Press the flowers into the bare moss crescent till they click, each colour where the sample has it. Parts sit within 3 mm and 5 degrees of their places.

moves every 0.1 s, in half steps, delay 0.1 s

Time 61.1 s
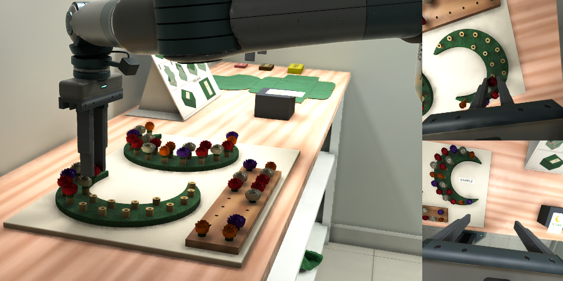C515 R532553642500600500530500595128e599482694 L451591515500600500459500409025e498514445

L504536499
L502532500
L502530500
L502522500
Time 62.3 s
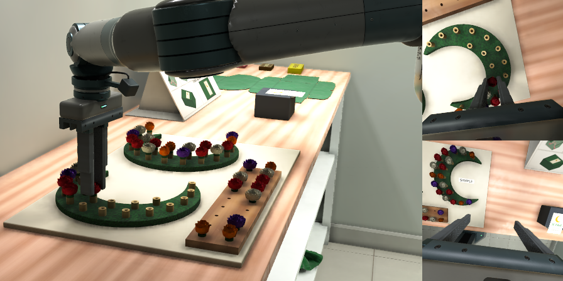C515 R532553642500600500530500595128e599482694 L451599515500600500458500409025e498517445

L502494500
hold
L502498500500500500500
L502490500
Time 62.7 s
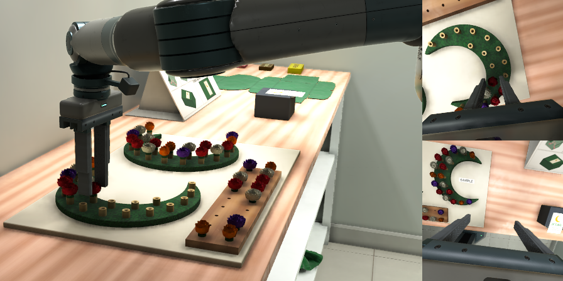C515 R532553642500600500530500595128e599482694 L451598515500600500459500409040e498517445

L506470499
L523456500500506500500
L552452503500516500500
L586462507500526500500
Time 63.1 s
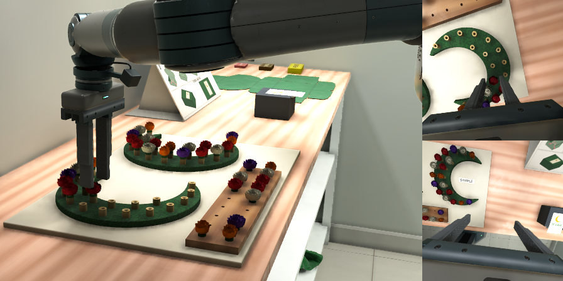C515 R532553642500600500530500595128e599482694 L453594515500600500458500409040e498516444

L610476511500532500500e510486468
L625488511500536500500e511492470
L631496512500536498500e509496477
L633500511500536498500e507502486
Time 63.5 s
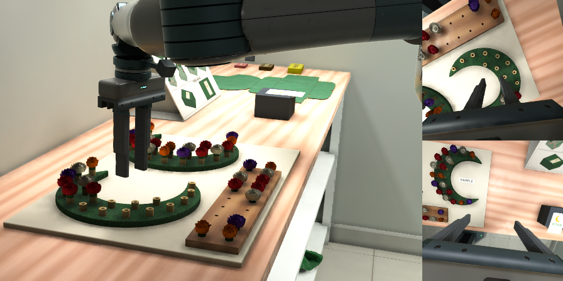C515 R532553642500600500530500595128e599482694 L471590517499600500441500419040e500513438

L633500513500536498500e504502491
L633500513500536498500
L633500511500536498500
L633500511500536498500
